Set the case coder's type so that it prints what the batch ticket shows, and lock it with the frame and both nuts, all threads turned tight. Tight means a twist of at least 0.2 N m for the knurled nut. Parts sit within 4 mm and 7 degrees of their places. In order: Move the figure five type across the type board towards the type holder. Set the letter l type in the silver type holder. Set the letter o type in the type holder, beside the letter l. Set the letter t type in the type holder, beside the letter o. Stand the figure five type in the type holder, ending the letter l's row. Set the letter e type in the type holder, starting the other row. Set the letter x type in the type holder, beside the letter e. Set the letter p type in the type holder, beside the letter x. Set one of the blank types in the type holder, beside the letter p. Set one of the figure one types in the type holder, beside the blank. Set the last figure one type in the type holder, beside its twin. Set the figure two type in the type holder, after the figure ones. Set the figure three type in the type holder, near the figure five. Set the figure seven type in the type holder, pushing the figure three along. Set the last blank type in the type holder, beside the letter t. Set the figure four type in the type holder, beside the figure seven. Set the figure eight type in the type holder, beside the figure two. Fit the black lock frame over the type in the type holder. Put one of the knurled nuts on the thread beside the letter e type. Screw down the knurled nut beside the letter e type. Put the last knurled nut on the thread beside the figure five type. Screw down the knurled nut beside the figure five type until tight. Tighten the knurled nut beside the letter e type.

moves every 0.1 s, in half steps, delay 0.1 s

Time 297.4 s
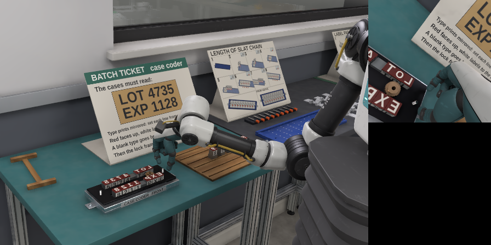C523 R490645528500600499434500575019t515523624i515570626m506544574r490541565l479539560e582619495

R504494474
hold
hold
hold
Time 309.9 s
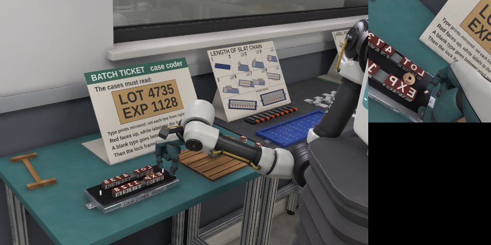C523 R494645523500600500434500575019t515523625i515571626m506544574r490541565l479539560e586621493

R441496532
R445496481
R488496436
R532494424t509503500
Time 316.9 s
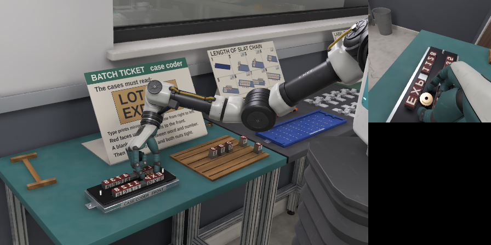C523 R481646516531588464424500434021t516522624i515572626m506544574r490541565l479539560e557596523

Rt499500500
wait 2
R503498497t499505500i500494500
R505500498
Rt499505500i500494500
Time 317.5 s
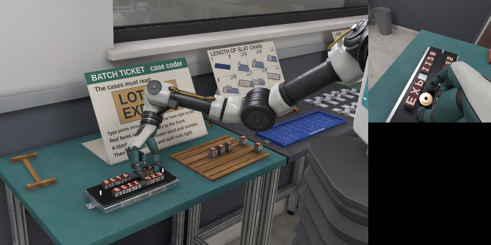C523 R481646516531588465424500434017t516524625i515568626m506544574r490541565l479539560e557596523

Rt499499500i500494500
Ri500494500
Ri500493500
R505500498502502501500i500492500
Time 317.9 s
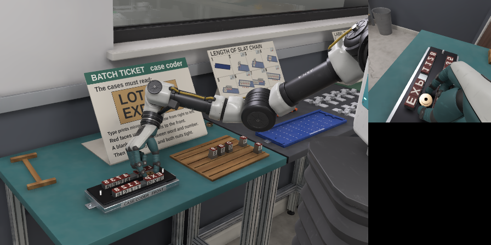C523 R481646515531588464424500434015t516523625i515562626m506544574r490541565l479539560e557596523

Rt499504499i500495498
Rt500511498i501491496m500500498r500500499l500500498
Rt501516497i502487495m500500497r500500497
R503500499498500499500t501516496i503486495m500500497l501500497
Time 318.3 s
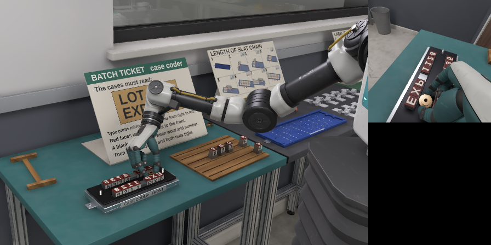C523 R481646516530589465424500435013t516525624i516560626m506544572r490541564l479539559e558597523

R502498496498498499500m500500497r500500497
R502496496498498499500m500500497r500500497l501501497
R502492496m500500497
R503488499t500512497i501488495m500500497r500500497l500500498
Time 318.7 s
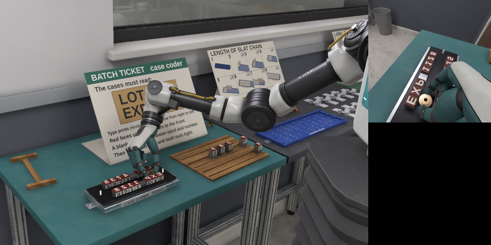C523 R481646515531588464425500434012t516525624i517560626m507544569r491541561l479540555e557596523

R503482499t501508498i500492497m500500497l500500498
R504480500t501506499i500494498m500500497r499501498l500500498
R503480499i500496499l500501498
R503478499t499502500
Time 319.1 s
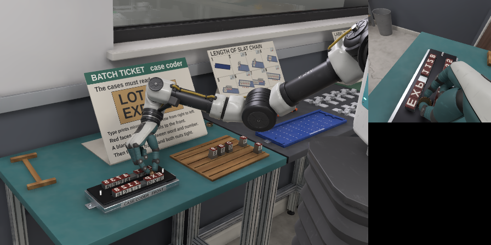C523 R481643516531588464424500434004t516531623i517554624m507544565r490541558l479540553e558596524

R502476496t499502500i500498500r500501499
R502480496t499504499i500496499m500501499r500501499
Rt499502501i499501502m500500509r500499508l500498507
Rt499502501i499502502
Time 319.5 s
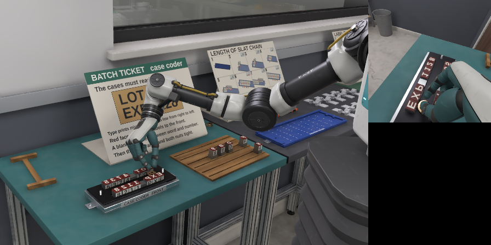C523 R481640516531588464424500434000t515534623i517552624m507544566r490541559l479540554e558596524

Ri500500502r500499507
Rt500504501i500496500
hold
Rt500494500i499508500
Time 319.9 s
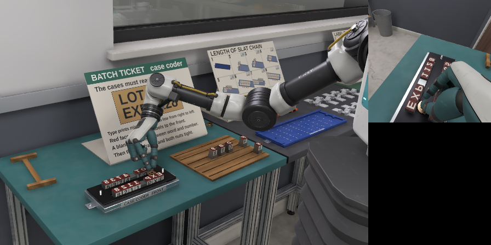C523 R481640516531588464424500434000t515536625i517551626m507544574r490540566l478539559e558596524

R505498498t500485500i498521500
R505500498
R506502500
R506504500
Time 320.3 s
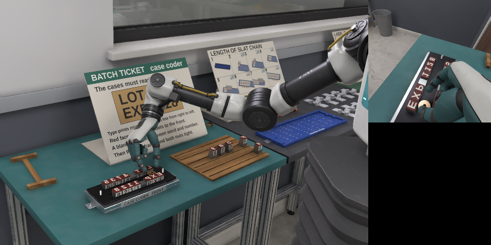C523 R481640516531588464425500434020t515523625i515571626m507544574r490540566l478539559e558597525

R504504500i500501500
R504504500
R503500499
hold
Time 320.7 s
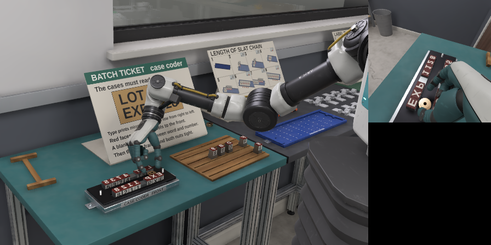C523 R482642516531588464425500434022t515521625i515572626m507544574r490540566l478539559e558597525

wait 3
R503496497
hold
R505496498
hold
R503496499
hold
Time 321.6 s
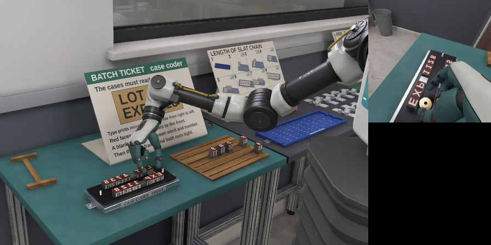C523 R482642516531588464424500434022t515521625i515572626m507544574r490540566l478539559e559597525

Rt500502500i500498500
R504500500502500501500
R504506502
R504510502
R503508499
